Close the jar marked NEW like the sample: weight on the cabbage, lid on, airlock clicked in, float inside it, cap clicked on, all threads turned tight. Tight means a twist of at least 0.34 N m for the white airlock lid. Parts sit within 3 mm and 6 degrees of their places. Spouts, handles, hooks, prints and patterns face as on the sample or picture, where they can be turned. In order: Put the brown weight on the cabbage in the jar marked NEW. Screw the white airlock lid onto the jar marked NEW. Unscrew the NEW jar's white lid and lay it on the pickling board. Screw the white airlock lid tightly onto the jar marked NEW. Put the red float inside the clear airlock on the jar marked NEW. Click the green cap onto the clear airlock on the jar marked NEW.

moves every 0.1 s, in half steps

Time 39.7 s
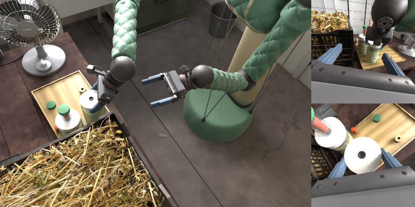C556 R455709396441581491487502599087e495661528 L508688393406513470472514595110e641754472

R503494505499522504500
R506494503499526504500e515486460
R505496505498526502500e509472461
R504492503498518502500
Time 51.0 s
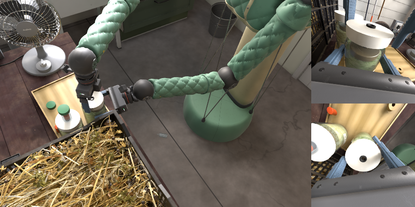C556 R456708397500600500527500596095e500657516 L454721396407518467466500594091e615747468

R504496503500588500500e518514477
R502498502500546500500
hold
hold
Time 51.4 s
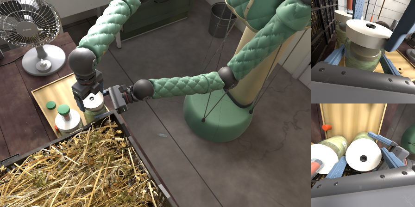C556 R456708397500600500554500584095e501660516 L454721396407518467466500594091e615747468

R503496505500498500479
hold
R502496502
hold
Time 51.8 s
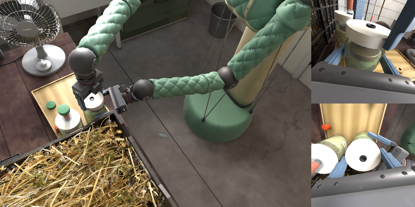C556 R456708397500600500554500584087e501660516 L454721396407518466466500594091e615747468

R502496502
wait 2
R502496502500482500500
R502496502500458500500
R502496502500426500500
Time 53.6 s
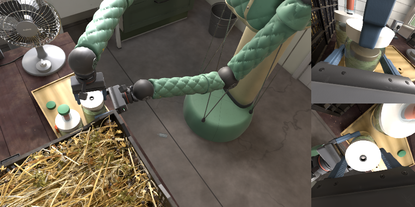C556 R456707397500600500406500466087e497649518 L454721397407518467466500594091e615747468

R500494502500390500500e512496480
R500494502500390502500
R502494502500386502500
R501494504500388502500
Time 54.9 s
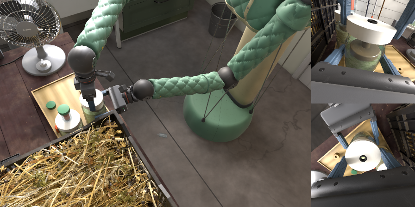C556 R456706397500600500522500402087e496644518 L454721396407518467466500594091e615747468

R502492502
R502478502
R497464506
R473460518500498500500
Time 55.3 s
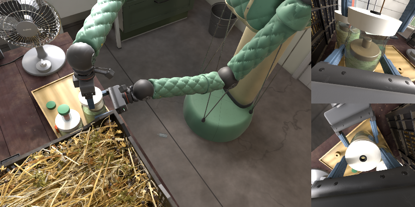C556 R455702397500600500522500402087e495643518 L454721396407518467466500594091e615747468

R444468531500494500500
R422482541500492500500
R413498548500492500500
R412516550500492500500
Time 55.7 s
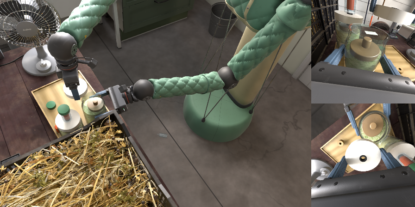C556 R439700405501600500527500404087e493639520 L454721396407518466466500594091e615747468

R420536549500492502500
R440560542500492502500
R461578536500492502500
R483592526500492502500
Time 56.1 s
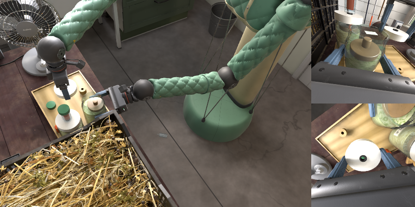C556 R427714413500600500533500406087e494644521 L454721397407518467466500594091e615747468

R497596520500492500500
R505596515500492500500
R506588513500494502500
R507574509
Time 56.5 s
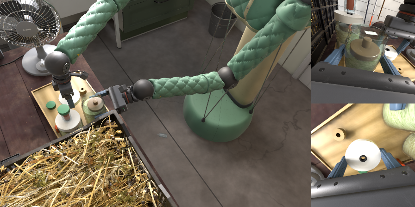C556 R427734415500600500537500407087e496653520 L454721397407518467466500594091e615747468

R505558507500498500500
R505538505
R506524503500500500511
R503510505
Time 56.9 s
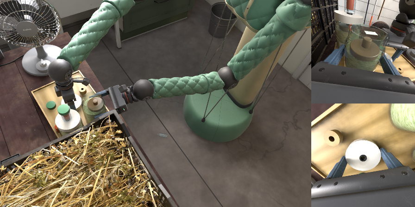C556 R427742416500600500538500407097e499658517 L454721397407518467466500594091e615747468

hold
hold
R506494503
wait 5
R506494503
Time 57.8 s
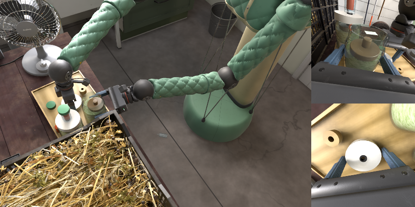C556 R427743416500600500538500407098e500658517 L454721397407518467466500594091e615747468

hold
R504494503
hold
hold
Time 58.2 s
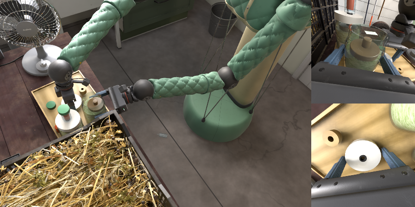C556 R427742416500600500538500407098e500658516 L454721397407518467466500594091e615747468

R506476503
R506456503
R504434503500502498500
R506424501501504496500
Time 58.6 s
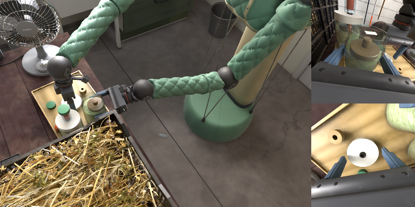C556 R427736416501600501537500407098e498655519 L454721397407518467466500594091e615747468

R510406490501506492500
R518404481504506490500
R524402468504506489500
R529408460504508489460
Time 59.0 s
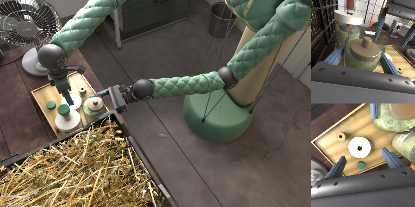C556 R429717411507600502533500406098e498646514 L454721397407518466466500594091e615747468

R542416457504508489460
R556426459504508490460
R575440464504508490500
R586460472502508490500e519508471
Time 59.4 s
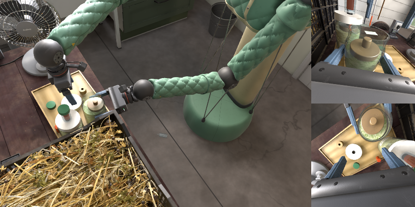C556 R439702402514599505527500404098e502638506 L454721396407518467466500594091e615747468

R591476479502506490500e512522488
R586494486501504492500
R568502492501502494460
R545500498500500498460
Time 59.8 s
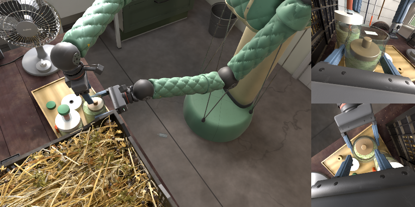C556 R456700397519598505524500403058e500643510 L454721397407518467466500594091e615747468

R524498500500500498469
hold
hold
R501498504
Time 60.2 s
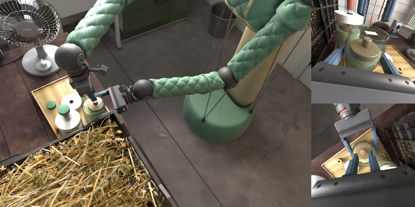C556 R459700397520598505524500403027e499644511 L455721396407518466466500594091e615747468

hold
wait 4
R503496505
R503496507
hold
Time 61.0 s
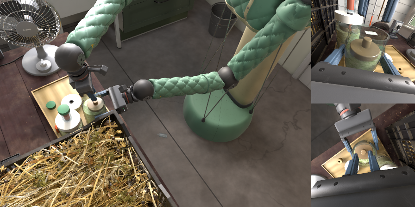C556 R459701397520598505524500403027e499644511 L455721396407518467466500594091e615747468

hold
hold
R504510503
R504522503
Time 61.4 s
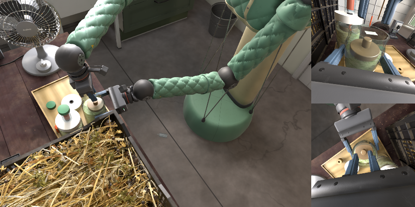C556 R459702397520598505524500403027e499644511 L455721396407518467466500594091e615747468

R503528505
R501524504
R502522502
R504522503498500502500
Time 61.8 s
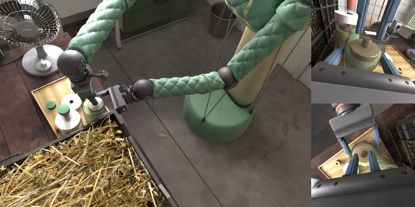C556 R459708397520598505524500403027e500647511 L454721396407518467466500594091e615747468

R504522503
R501520504
R504510503
hold
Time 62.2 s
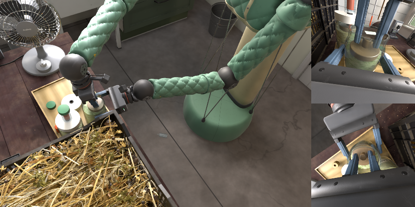C556 R459712397520598505524500403027e501649511 L454721396407518467466500594091e615747468

hold
R501496504500500500482
hold
hold
hold
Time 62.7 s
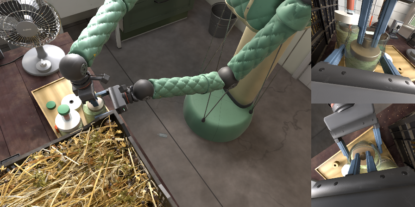C556 R459712398520598505524500403016e501649511 L454721396407518466466500594091e615747468

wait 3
R502494502
R500492502
R498490502
R494492501
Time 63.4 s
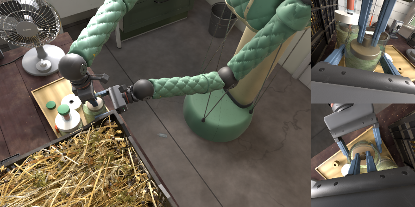C556 R459712397520598505524500403016e501649511 L454721396407518467466500594091e615747468

R492494501
R494498501
R498498502
R500500502
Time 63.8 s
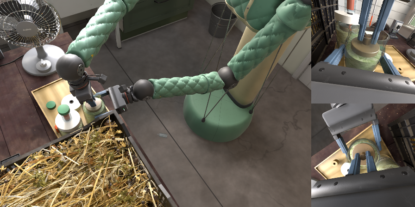C556 R457712397520598505524500403016e502648509 L455721396407518467466500594091e615747468

hold
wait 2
R503496505
R503498505500500500510
R503498505500500500509
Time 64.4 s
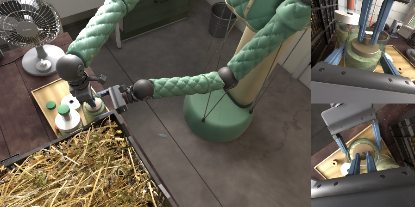C556 R457712397520598505524500403016e502648508 L455721396407518467466500594091e615747468

hold
hold
R504492503
R504474503
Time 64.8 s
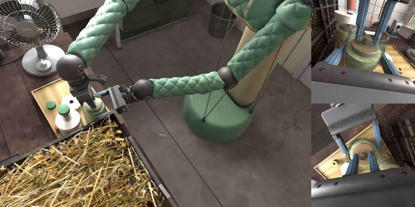C556 R457712397520598505525500403025e502648508 L454721396407518467466500594091e615747468

R499452504
R486438510500500502500
R469434515499498504500
R438452528497494508500
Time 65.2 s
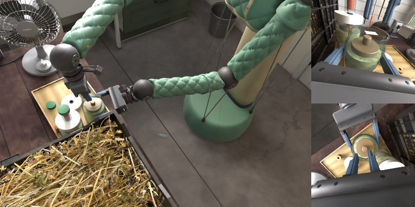C556 R452700398518598505526500403025e500643509 L455721396407518466466500594091e615747468

R414476540496492511540
R406512551496492513540
R418544553496492513540
R434574552496490513540
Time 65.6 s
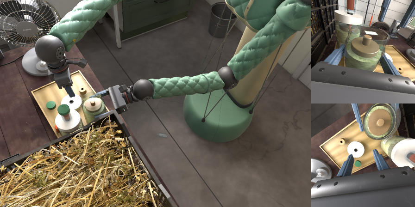C556 R434705407509600503531500405063e498641513 L455721396407518466466500594091e615747468

R454588545496490513540
R471594538496492513533
R482592533496494511500
R489572527497496508500
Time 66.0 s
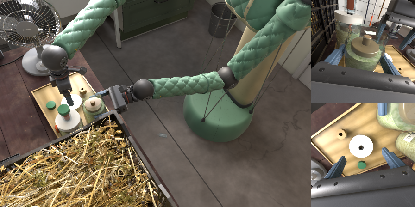C556 R427725414501600501537500407098e496650520 L454721397407518466466500594091e615747468

R497546516
R499518508500498502500
hold
hold
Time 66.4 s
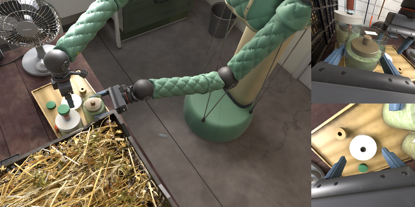C556 R426730416500600500538500407098e496653521 L454721397407518467466500594091e615747468

R504496503
hold
hold
R504496501
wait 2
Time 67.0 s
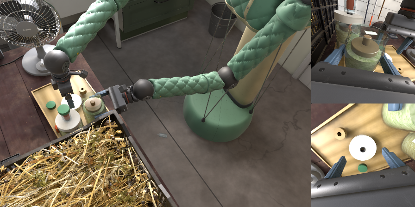C556 R426730415500600500538500407098e496653521 L454721397407518467466500594091e615747468

hold
R505516505
R505534505
R505544505
R504536503
